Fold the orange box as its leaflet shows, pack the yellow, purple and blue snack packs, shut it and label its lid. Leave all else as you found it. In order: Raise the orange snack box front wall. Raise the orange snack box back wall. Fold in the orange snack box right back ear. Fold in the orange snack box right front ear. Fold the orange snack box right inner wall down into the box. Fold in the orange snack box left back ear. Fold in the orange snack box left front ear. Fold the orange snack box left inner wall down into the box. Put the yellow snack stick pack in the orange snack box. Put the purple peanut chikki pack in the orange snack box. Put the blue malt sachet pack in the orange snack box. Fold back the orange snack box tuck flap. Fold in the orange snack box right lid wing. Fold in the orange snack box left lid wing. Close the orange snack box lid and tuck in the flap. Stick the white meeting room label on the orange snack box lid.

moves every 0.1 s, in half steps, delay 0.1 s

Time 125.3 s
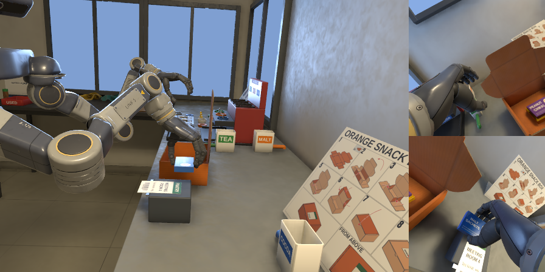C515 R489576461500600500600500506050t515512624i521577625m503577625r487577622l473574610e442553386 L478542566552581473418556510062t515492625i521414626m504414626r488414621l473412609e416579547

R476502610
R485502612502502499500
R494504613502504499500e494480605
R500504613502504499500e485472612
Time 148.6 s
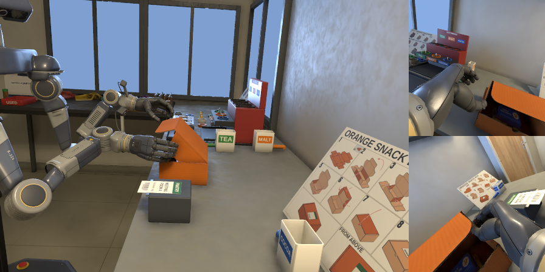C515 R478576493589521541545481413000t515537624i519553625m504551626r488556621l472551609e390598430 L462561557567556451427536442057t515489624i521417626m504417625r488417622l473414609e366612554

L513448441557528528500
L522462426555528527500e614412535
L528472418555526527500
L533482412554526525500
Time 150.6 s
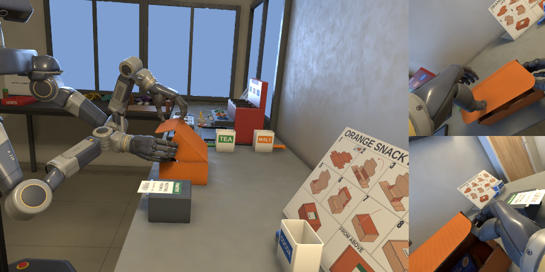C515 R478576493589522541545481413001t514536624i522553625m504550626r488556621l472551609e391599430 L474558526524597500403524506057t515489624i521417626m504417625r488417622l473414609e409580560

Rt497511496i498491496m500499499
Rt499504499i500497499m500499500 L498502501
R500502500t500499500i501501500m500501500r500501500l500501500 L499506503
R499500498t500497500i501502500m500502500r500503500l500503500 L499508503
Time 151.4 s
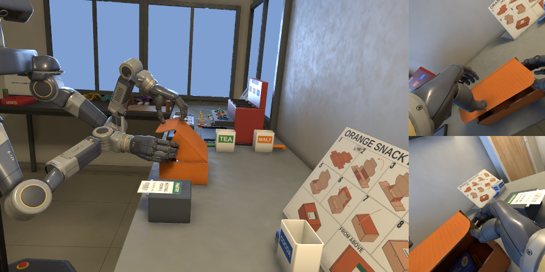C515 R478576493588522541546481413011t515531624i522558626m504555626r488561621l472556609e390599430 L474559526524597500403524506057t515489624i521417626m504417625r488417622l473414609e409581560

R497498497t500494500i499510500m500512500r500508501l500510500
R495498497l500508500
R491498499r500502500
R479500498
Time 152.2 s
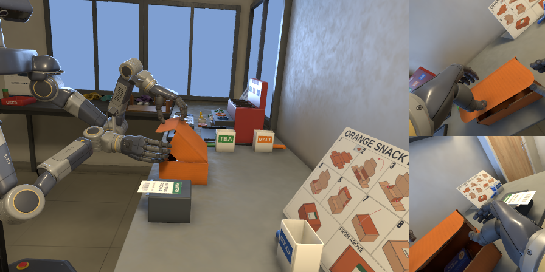C515 R470577492588523541546481413032t515523624i521570626m504571625r487571621l472573609e386602429 L474559526524597500403524506057t515489624i521417626m504417625r488417622l473414609e409581560

R468498458501500502500
R481494447495496506500
R496492447489488512500
R514490460478478522500e500484454
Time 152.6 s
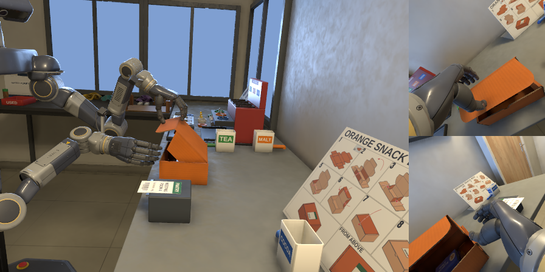C515 R464576481585528544550480416032t515523624i521570626m504571625r487571621l472573609e374606422 L474559526524597500403524506057t515489624i521417626m504417625r488417622l473414609e409581560

R530490476468468531500e545456444
R542490487463462537500e573432439 L498500501
R544490494460460540500e584412442
R546490498458458541500e587398451
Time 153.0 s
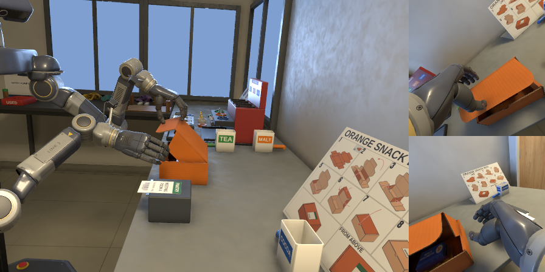C515 R471576478565556551572477435032t515523624i521570626m504571625r487571621l472573609e383597412 L474560526524597500403524506057t515489624i521417626m504417625r488417622l473414609e409581560

R544492499458458541500e581392466
R542494501460460540500
R540494506464462539500
R535500512469468533500
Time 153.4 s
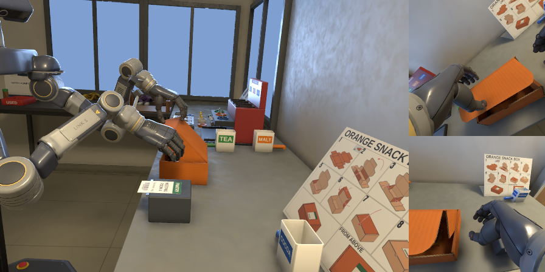C515 R481575477523588542595489470032t515523624i521570626m504571625r487571621l472573609e404570405 L474560526524597500403524506057t515489624i521417626m504417625r488417622l473414609e408581560

R527506519474474525500
R519512526483480518500
R512516532487488512500 L498500501499500498500
R505522536492494507500 L502506499500500494500
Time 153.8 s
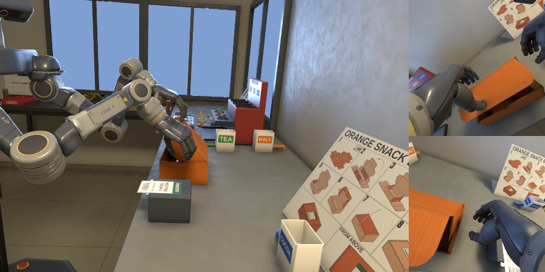C515 R485578481504595531599501485032t515523624i521570626m504571625r487571621l472573609e411561411 L474560526524597500403524506057t515489624i521417626m504417625r488417622l473414609e408581560

R500526540 L506512500499500490500
R499530536 L507518502500498487500
R498530528e503508516 L504522501500498487500
R499526515 L502526499500500487500t500499500
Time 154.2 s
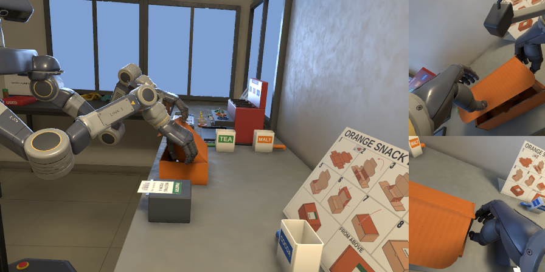C515 R485584489502596529599502487032t515523624i521570626m504571625r487571621l472573609e413561418 L475563527531595500405531505058t515490624i521417626m504417625r488417622l473414609e405585561

R497518505 L502528499501502489500
R496510501 L504530501499500492500
L508532499499500492500
L513532500
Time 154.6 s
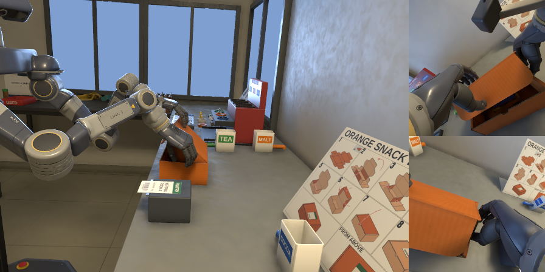C515 R485586490502596529599502486031t515524624i521570626m504571625r487571621l472573609e413562418 L477569526539592500408539506057t515489624i521417626m504417625r488417622l473414609e397593561

Rt500499501 L513532500
Rt500498501 L513534500501500502500t501500500
L513532500499500504500
L508520499
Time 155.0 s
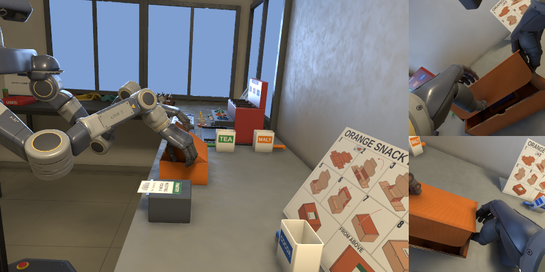C515 R485586490502596529599502486031t516524624i521570626m504571625r487571621l472573609e413562418 L479575526538592500408538506059t515491624i521417626m504417625r488417622l473414609e395596561

L504508501t501497500
Rt499498500
Lt501496500
Rt499502500i500497500m500497500r500497500l500496500 L500504500501500502500t501498500i500499499m500498500r500498500l500499500
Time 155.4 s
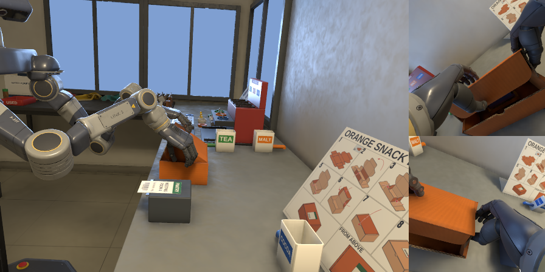C515 R485586490502596529599502486032t516524624i521570626m504571625r487571621l472573609e413562418 L479576526538593500408538506059t515491624i521417626m504417625r488417622l473414609e394596561

Rm501500500 L503510501500500513500
R498510501t500508499i500495499m500499500r500497500 L504514501501500523500l500499500
Rt501515496i499493498m500497499 L504516501499498523500
Rt501518496i499492498m500496499 L500518500498498521500t500496501i501501501
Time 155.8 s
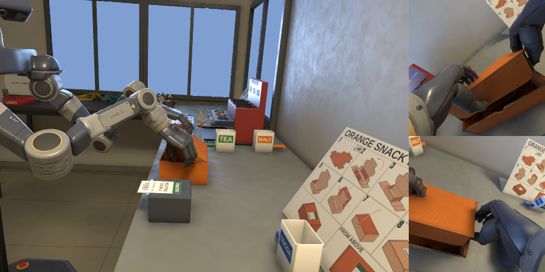C515 R485586490502596529599502487024t516528624i521564625m504569625r488568621l472569609e413562418 L479578526527596500404527505064t516494624i521415624m504414625r488415622l473413609e398593561

Rt501515496m500496499 L496518501500500521500t499494501
R500504500t500506499 L492516501502500518500t499494501i500502501m500500501r500502500l500502500e514486504
R496488489t499486504i501507502m500501501 L490518501500500519500t500489499i500504500m500502500r500505500l500505500
R495470477500498500500i501509502 L487518500500500519500
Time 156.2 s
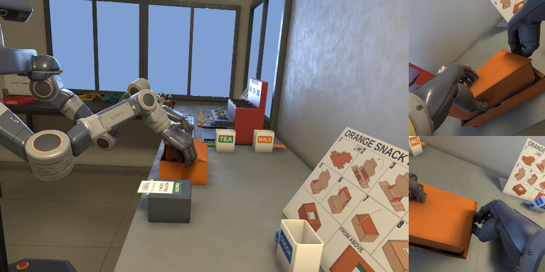C515 R485586490502596529599502486006t516541621i520560624m504565624r488567621l472569609e413563418 L478580526517599500402517505066t515495625i521415625m504413625r488416622l473414609e401590561

R491456465501498496500t499488503i501507502 L483520499500500519500i500506500
R482458455499498490500i500501501 L479522500502500518500t500489500
R464468446498498480500i500499500e466510439 L479520500501500516500t500489500i500508500m500506500
R449482439497496470500e444530423 L483518499500500515500t500490500i500509500m500506500r500501500l500501500
